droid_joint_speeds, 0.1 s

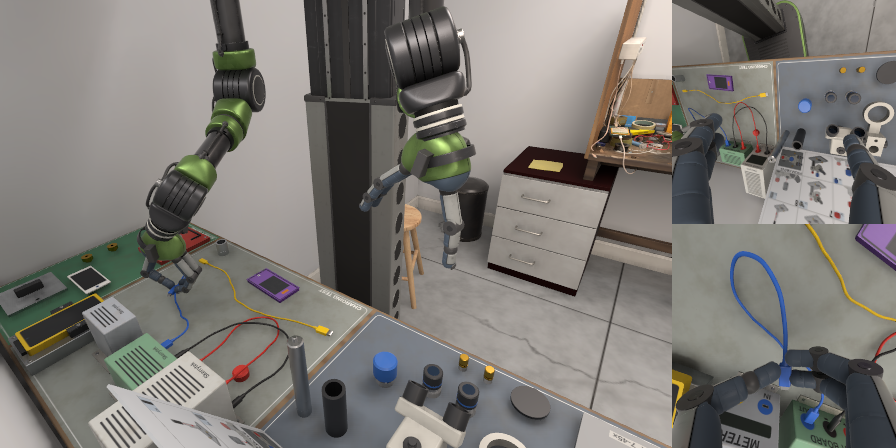R joints -15 -9 83 -41 -75 -82, 386 -209 72, -1 0 -100, -32 95 0, 5, tips 0 -12 128, 12 10 130, -12 12 130. L joints 15 -19 131 -18 -97 -127, 330 280 299, -5 -30 -95, 31 90 -30, 126, tips 0 75 145, 12 -74 147, -12 -74 147. Torso joints 824. Base. Camera 797 415 569, -77 -42 -48, -45 89 -5

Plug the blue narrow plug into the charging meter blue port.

[0.07, 0.38, -0.46, 0.10, -0.33, 0.53, 1.00, 0.000, 0.000, 0.000, 0.000, 0.000, 0.000, 0.000, 0.000, 0.000, 0.00, 0.00, 0.00, 0.00, 0.00, 0.00, 0.00, 0.000, 0.000, 0.000, 0.000, 0.000, 0.000, 0.000, 0.000, 0.000, 0.000, 0.000, 0.000, 0.00]
